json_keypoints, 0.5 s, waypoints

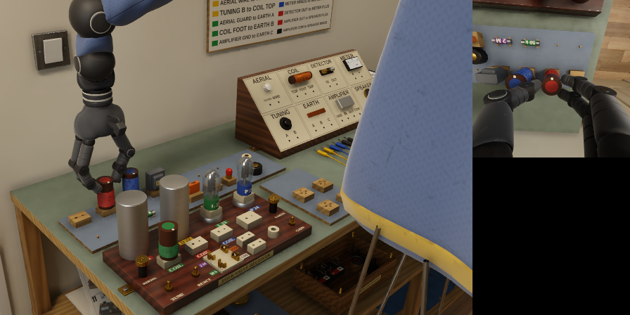R 774 164 96, -1 0 -100, 0 100 0, 32, tips 0 -29 177, 15 27 178, -15 23 178. Base. Camera -166 665 670, 65 -62 -44, -68 -73 4
{"arm": {"points": [774.9, 164.1, 216.4, 774.1, 138.5, 96.3, 773.9, 190.4, 96.5], "thumb": [0.0, -29.4, 176.7], "index": [15.2, 27.1, 178.1], "middle": [-15.2, 22.9, 178.3]}, "base": [0.0, 0.0, 0.000]}

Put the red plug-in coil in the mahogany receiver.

{"arm": {"points": [775.1, 162.9, 221.8, 774.3, 146.3, 101.8, 774.1, 180.1, 101.9], "thumb": [0.0, -19.4, 174.3], "index": [15.2, 19.5, 176.0], "middle": [-15.2, 18.2, 175.9]}}
